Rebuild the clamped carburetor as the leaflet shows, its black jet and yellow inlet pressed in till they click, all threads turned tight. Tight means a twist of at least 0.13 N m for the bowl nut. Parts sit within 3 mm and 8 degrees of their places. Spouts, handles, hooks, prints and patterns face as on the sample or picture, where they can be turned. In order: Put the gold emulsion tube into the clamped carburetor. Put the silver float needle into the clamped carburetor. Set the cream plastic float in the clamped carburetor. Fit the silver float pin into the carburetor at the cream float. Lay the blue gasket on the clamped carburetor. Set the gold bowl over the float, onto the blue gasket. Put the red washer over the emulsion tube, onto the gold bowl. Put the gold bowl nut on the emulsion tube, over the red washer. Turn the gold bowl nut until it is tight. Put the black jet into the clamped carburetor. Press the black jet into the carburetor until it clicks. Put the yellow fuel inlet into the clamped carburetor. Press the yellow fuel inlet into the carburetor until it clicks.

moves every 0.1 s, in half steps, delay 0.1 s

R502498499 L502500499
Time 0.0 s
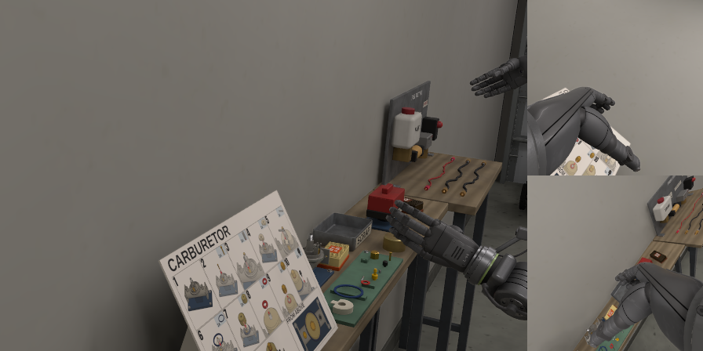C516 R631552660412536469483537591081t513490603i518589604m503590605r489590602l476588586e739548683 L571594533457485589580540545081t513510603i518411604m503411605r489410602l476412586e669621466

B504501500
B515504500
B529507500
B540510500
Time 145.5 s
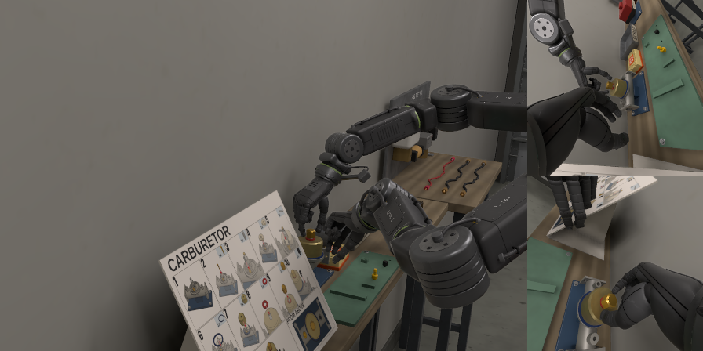C516 R535638628501600502425502434019t513517604i513561605m506537562r492534555l482533550e617573669 L544635587455589507513514402026t512480604i520441605m505441605r492466555l482467550e573598487

R505500497497442503500
R505500497499474502500t500504500i500495500
Rt500503500i500495500
R504498499500502500500t500503500i500495500
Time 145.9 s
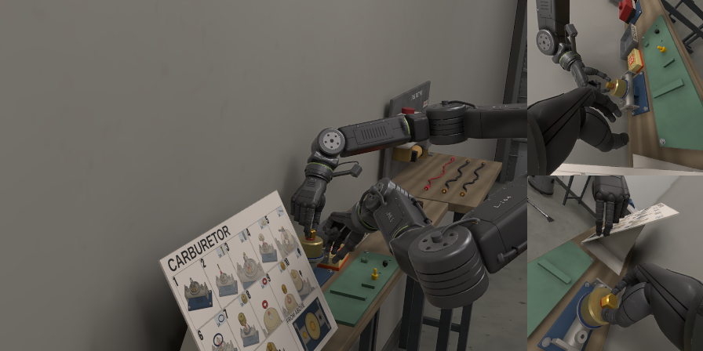C516 R535638628500600500455500411013t513521604i513557605m506537562r492534556l482533550e614579663 L544635587455589507513514402026t512480604i520441605m505441605r492466555l482467550e573598487

R504498501500506500500t500503500i501494500
R504498501500520500500t500503500i500499499
R503500503502548501500t500503500i500500499
R503500503502574501500t500502500i501494499
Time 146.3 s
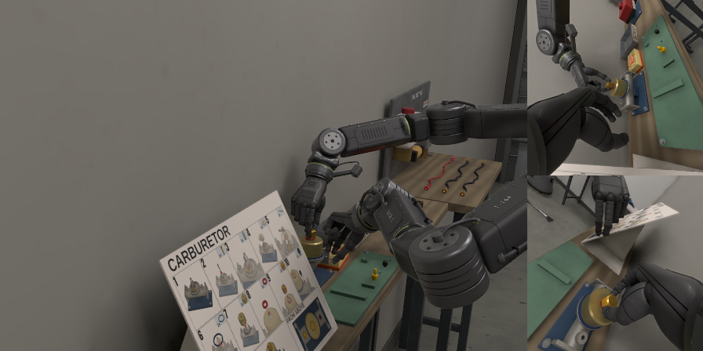C516 R535638628500600500452500412009t513523604i513554606m506537562r492534556l482533550e615579664 L544635587455589507513514402026t512480604i520441605m505441605r492466555l482467550e573598487

R504498501500592500500t500506499i501488498m500500499r500500499l500500499
R506498500498600501500t501510497i503483495m500500497r500500497l501500498e505424518
R506500500498604501500t501511496i503483494e499434504
R508500500498608501500m500500497r500500497l501500498
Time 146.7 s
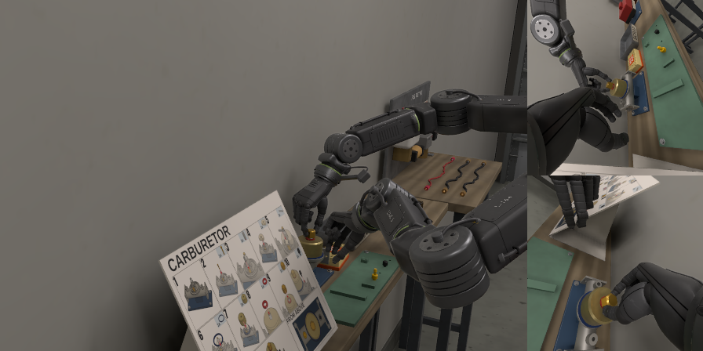C516 R534638628501600502418502443007t513525604i513553606m506537561r492534554l482533549e618572670 L544635587455589507513514402026t512480604i520441605m505441605r492466555l482467550e573597487

R506498500498614501500m500500497l500500498
R506498500499624502500r500500498l500500498e473494465 Le501502502
R504498499501634502500m500500497r500500498l500500498
R504498499503640503500e449512425
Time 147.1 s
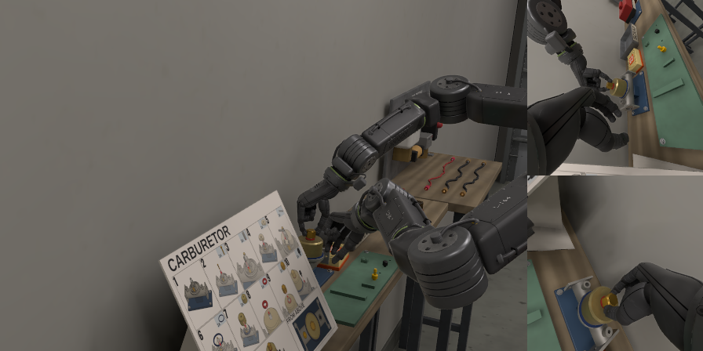C516 R535638628502600499400502503006t512526603i514554606m506537557r492533551l482533546e616566668 L544635587455589507513514402026t512480604i520441605m505441605r492466555l482467550e573598487

R504498499503640503500t502510498m500500498r500500498l500501498e444514408
R504498499504628501500i501484495m500500498e446502401
R505498497502604501500t502507498i501490497e453488405
R505498497502566499500t500502499i500498500m500500501r500500501l500499501
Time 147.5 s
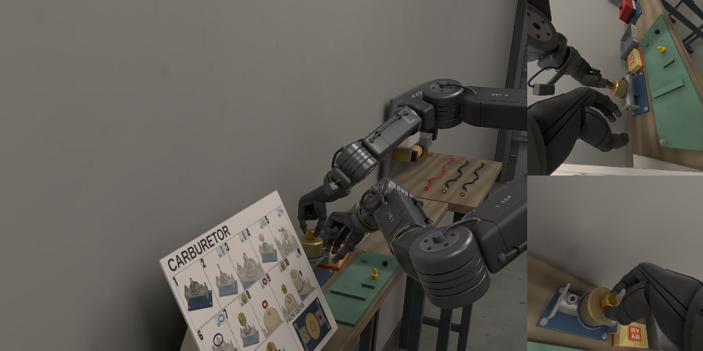C516 R535638628500600499436501577007t513525604i513552606m506537554r492533549l482533544e606566652 L544635587455589507513514402026t512480604i520441605m505441605r492466555l482467550e574598487

R504498499502524499500t500500499i501501500e485482464 Le499500502
R504498499502474499500t500499500i500502500
R504498501500432500500t500498500i500502500
R504498501500396500500t500497500i500502500e538492578
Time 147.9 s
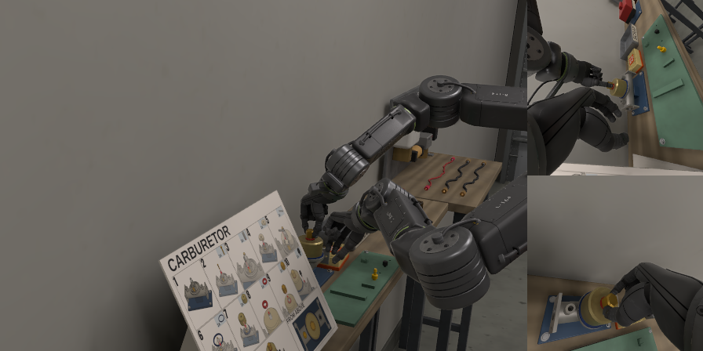C516 R535638628500600500444500583010t512524604i514555606m506537555r492533550l482532545e606563650 L544635587455589507513514402026t512480604i520441605m505441605r492466555l482467550e574598487

R506498502500374500500t500494500i500507499m500500502r500500501l500500501e551504594
R506496502499362502500m500500504r500500503
R506496502499360502500t500497501i499504500m500500505l500501503
R504496501499370502500i499501500m499500504r500501503
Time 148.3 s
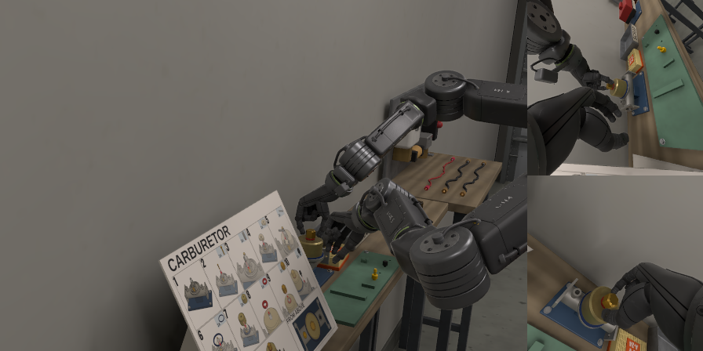C516 R535638628502600500407501537017t512519604i514561605m506537557r492533551l482532546e611563662 L544635587455589507513514402026t512480604i520441605m505441605r492466555l482467550e574598487

R502496501498382501500r500501503l500500503
R499494502497392503500m500500502r500500502
R498494501496396505500
R497496503496398505500t501499500m500500501l501500501
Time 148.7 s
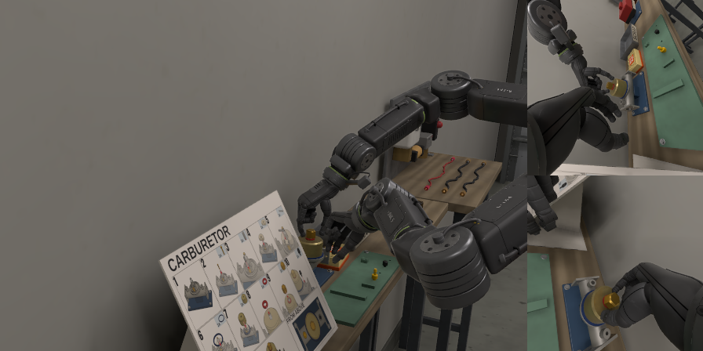C516 R536638628503600501405503468019t512518605i513562605m505537561r492534555l482533549e616564668 L544635587455589507513514402026t512480604i520441605m505441605r492466555l482467550e574598487

R499496502497398503500
R502498501497396503500
R505498497497416503500
R506498495497448503500
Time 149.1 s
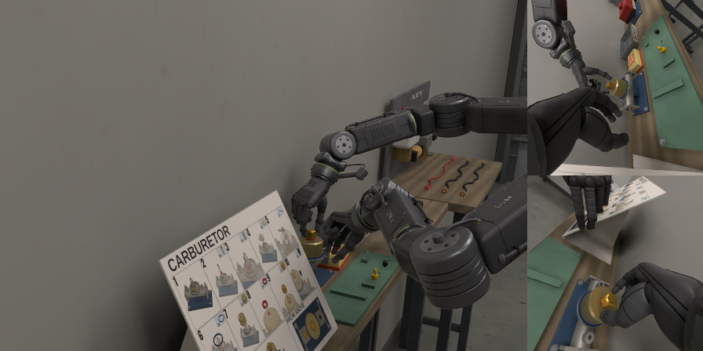C516 R535638628501600501443502418020t513517605i513562605m505536562r492534555l483533550e615578665 L544635588455589507513514402026t512480604i520441605m505441605r492466555l482467550e574598487

R505498497
hold
hold
hold
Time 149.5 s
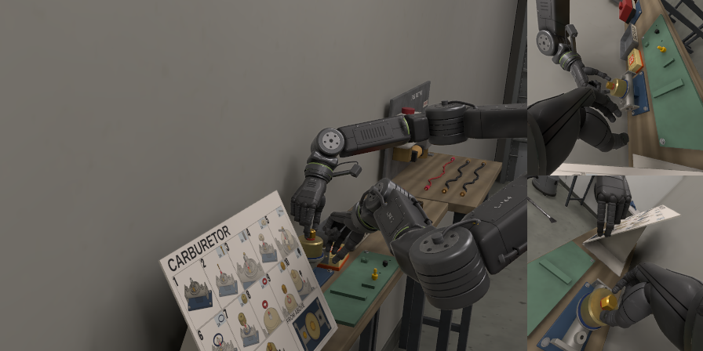C516 R535638628500600500457500410020t513517605i513562605m505536562r492534555l483533550e614579663 L544635587455589507513514402026t512480604i520441605m505441605r492466555l482467550e574598487

R504500501500490500500t500504500i500496500
R504500501500484500500t500506500i500495500
Ri500495500
R502498501500494500500t500505500i500495500
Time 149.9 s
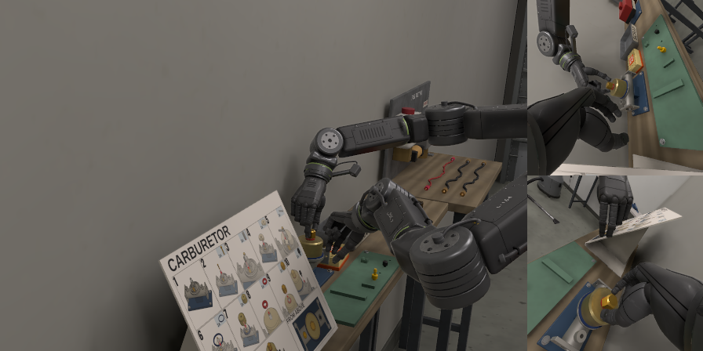C516 R535638628500600500460500408015t513520605i513559605m505536562r492534555l483533550e613580662 L544635587455589507513514402026t512480604i520441605m505441605r492466555l482467550e574598487

R502498501500502500500t500505500i500495500
R504498501500508500500i500494500
R504498501500532500500t499500500i500494500
R504498501500558500500t500505498i501495498
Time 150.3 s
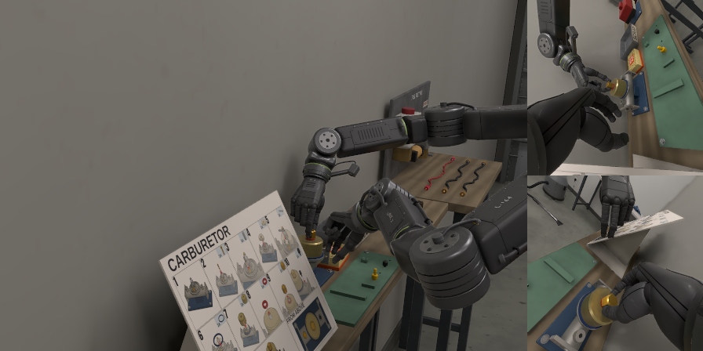C516 R535638628500600500462500408008t513524605i513554606m505536562r492534555l483533550e613580661 L544635587455589507513514402026t512480604i520441605m505441605r492466555l482467550e574598487

R504498501500584500500t501511497i502490497m500500498r499501498l500500498e531460551
R504498501500602500500t501515495i502487495m500500497r500500497
R506498500499608502500l500500498
R506498500498606501500t501513496i502486495m500500497r500500498l501500498e500434506 Le500500500
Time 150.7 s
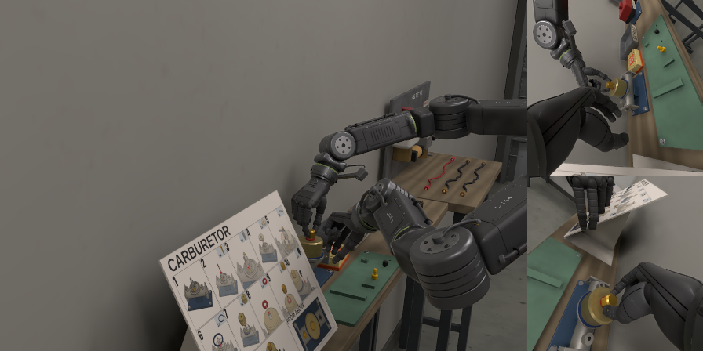C516 R535638628501600502428502431007t513526604i513553606m505537561r492534553l482533548e617574669 L544635587455589507513514402026t512480604i520441605m505441605r492466555l482467550e574598487

R507498498498608501500r500500498
R504498499498614501500m500500497r500500498l500500498
R504498499499622502500
R502498501499626504500t502511497m500500497r500500498l500500498
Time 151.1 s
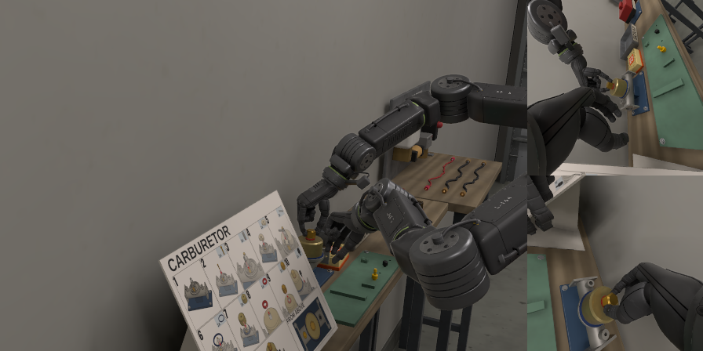C516 R535638628502600501400502493006t512527604i514554606m505537557r492534551l483533546e616565668 L544635587455589507513514402026t512480604i520441605m505441605r492466555l482467550e574598487

R502498501501628504500e459520440
R502498501501628502500e450510421 Le496494501
R504498499502620501500t502512496m500501498r499501498l500501499e446492407
R504498499502608499500e450478402
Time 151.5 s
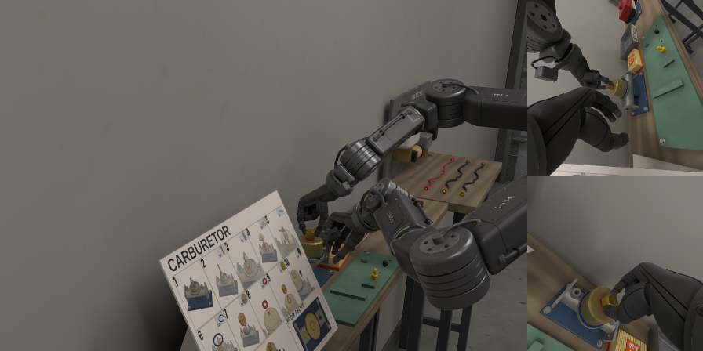C516 R535638628500600499415501553007t513526604i514553605m505537555r492533549l482533544e611567661 L544635587455589507513514402026t512480604i520441605m505441605r492466555l482467550e573598487

R504498499502582499500t501507498i500493498m500500499r500500499e460478415
R504498499502550501500t499500500i500501500m500499501r501499501l500499501
R504498499500506500500t500499500
R506498502500462500500t501499500i501501500
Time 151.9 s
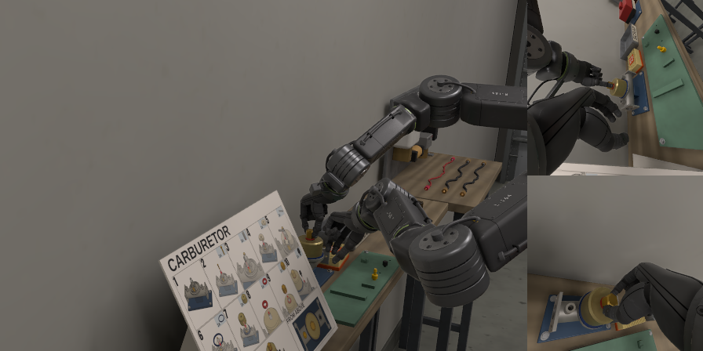C516 R535638628500600500452500588008t512525604i513555606m505537554r492533548l482533544e604564647 L544635587455589507513514402026t512480604i520441605m505441605r492466555l482467550e573597487

R505498504500420500500t501498500i501501500
R504498501500388500500t500497500i500502500
R504498499500368500500t499493500i499506500m500500503r499500503l500500501
R506498500500360500500t500494500m500500505
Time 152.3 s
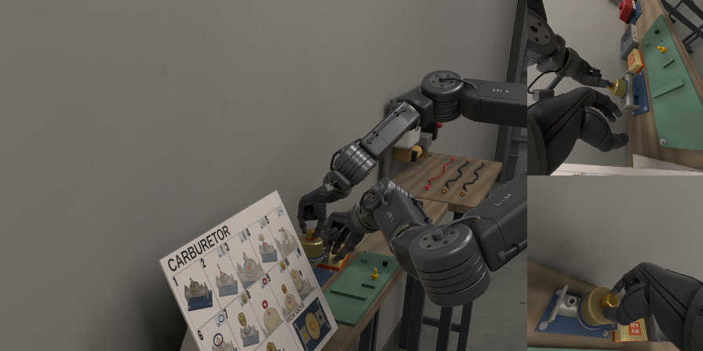C516 R535638628501600500419501558012t513522604i514557606m505537554r492533549l482533545e609561658 L544635587455589507513514402026t512480604i520441605m505441605r492466555l482467550e573597487

R506498500500364500500m500500505l500501503
R504496501498376501500t500499500m500500505r500501503l500500503
R501496502497388503500r500501503l501499502
R498494501497396503500l501499502
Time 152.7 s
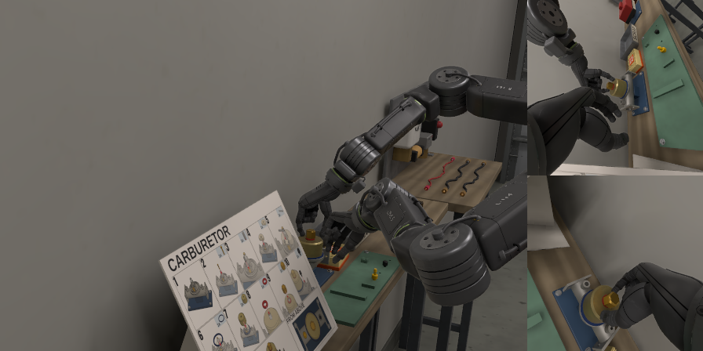C516 R536639628503600501400503495019t513517604i513561606m505536560r492533552l482533547e614561666 L544635587455589507513514402026t512480604i520441605m505441605r492466555l482467550e573597487

R496494501498398506500r500500502e516582517
R498494501497398503500
R501496502497396503500l500501501
R504498501495398503500t500502500i499498500
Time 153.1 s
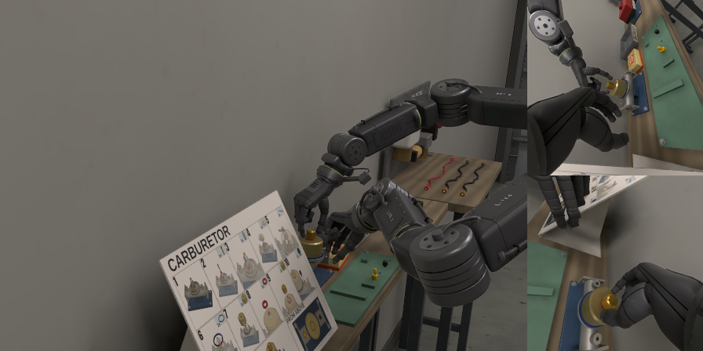C516 R535638628502600502419503441019t513517604i513562606m505536562r492534555l483532549e617570669 L544635587455589507513514402026t512480604i520441605m505441605r492466555l482467550e573597487

R505498497495422503500t500505500i499495500
R505500497t500505500i500495500
R505500497499484502500t500505500i500494500
Rt500504500i500494500
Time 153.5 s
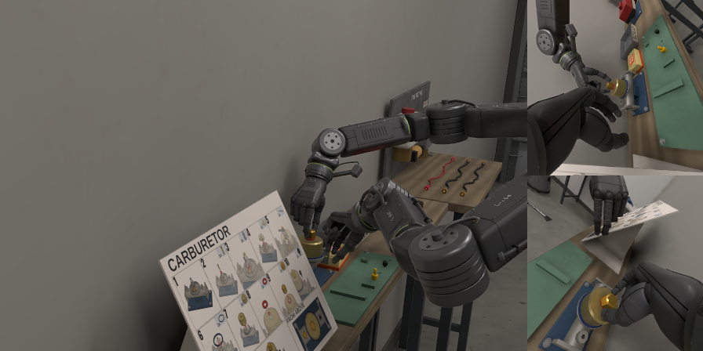C516 R535638628501600500454500411013t513521604i513558606m505536562r492534556l482533550e614579663 L544635587455589507513514402026t512480604i520441605m505441605r492466555l482467550e573597487

R504498501500504500500t500504500i500494500
R504498501500508500500t500499500i501493500
R503498503502530501500t500504499i501494498
R503500503502558501500t501509497i502489496m500500498r500500498l500500498e521472535
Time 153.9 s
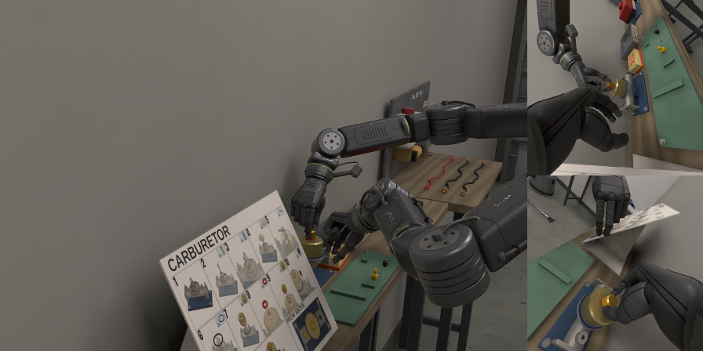C516 R535638628501600500454500411009t512523605i513554606m505536562r492534556l482533550e614579663 L544635587455589507513514402026t512480604i520441605m505441605r492466555l482467550e573597487

R503500503502582501500t501514496i502486495m500500497
R506498502499596502500r500500497
R506498502498600501500i502486495m500500497l501500498
R508500500498602501500r500500498e496440499 Le499502502
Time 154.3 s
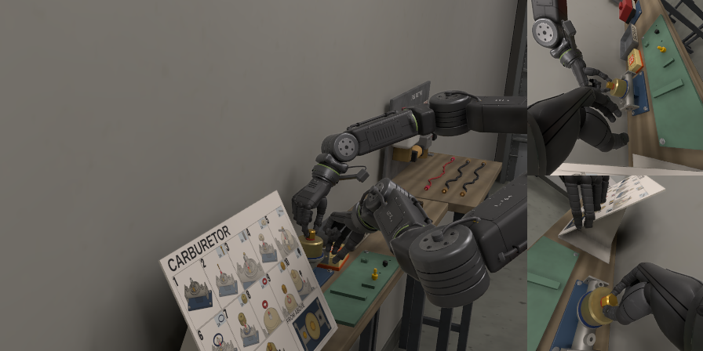C516 R535638628501600502419502441007t513525604i513553606m505537559r492534553l482533548e617569669 L544635587455589507513514402026t512480604i520441605m505441605r492466555l482467550e573597487

R506500500498602501500t501511497m500500497r500500498l501500498e492470491 Le499502504
R506498500499610502500
R504498501499622504500m500500497r500500498l500500498
R504498501501634504500e461518447
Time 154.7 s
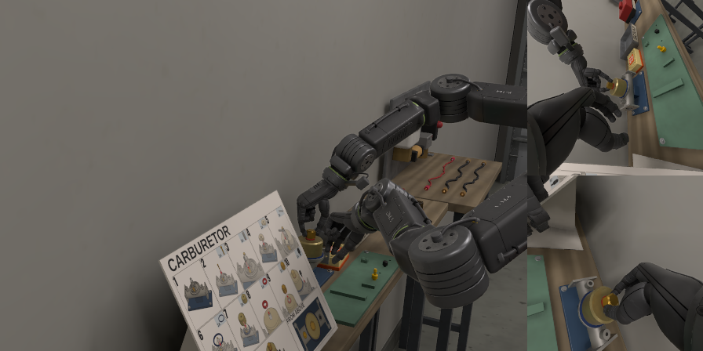C516 R535638628503600500400503496006t512526604i513554606m506537556r492534551l483533546e615566667 L544635587455589507513514402026t512480604i520441605m505441605r492466555l482467550e573597487

R504498501501640504500t502509497m500500498r500500498l500500498
R504498501501638502500e446502409
R504498499502626501500e443488396
R504498499504602501500t500507498i501491497e452478402
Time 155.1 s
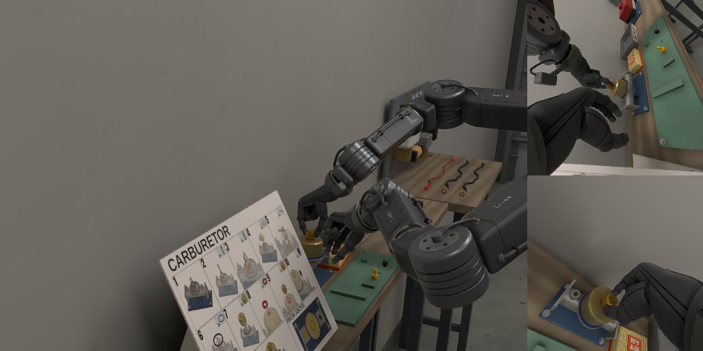C516 R535638628501600498420502560007t514525604i513553605m506537554r492534549l482533544e610567659 L544635587455589507513514402026t512480604i520441605m505441605r492466555l482467550e573597487

R504496499504564501500t500502500i500499500e470480426
R504496499502518501500t500499500i500501500r500500501l500500501
R504498501502470501500i500501500e505476510
R505498504500428500500t500498500i500502500
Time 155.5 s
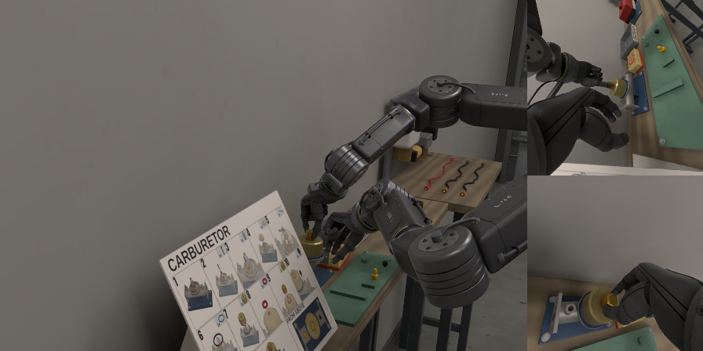C516 R535638628500600499452501588008t513525604i512555606m506537554r492533549l482533544e604564647 L544635587455589507513514402026t512480604i520441605m505441605r492466555l482467550e573597487

R506498502500394500500t500497500i500502500e540496583
R504498501500372500500t500493500i500507500m500500502r500500501l500500501
R504498501499360502500i500505499m500500505r500500503l500500503
R504498501499360502500t499496500m500500505r500500503
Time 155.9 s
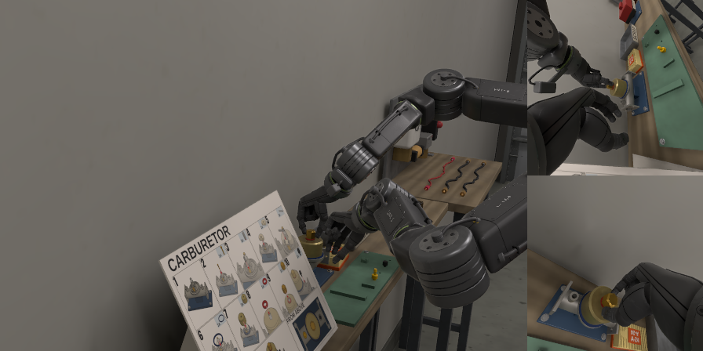C516 R535638628502600500411501545016t513519604i512560606m506537555r492533550l482533545e611562661 L544635587455589507513514402026t512480604i520441605m505441605r492466555l482467550e573597487

R504496501498372501500i500501500m500500505r500500503l500500503
R502494501497386503500m500500504r500501503
R499494502496396505500r500500502
R498494501498398506500l500500501
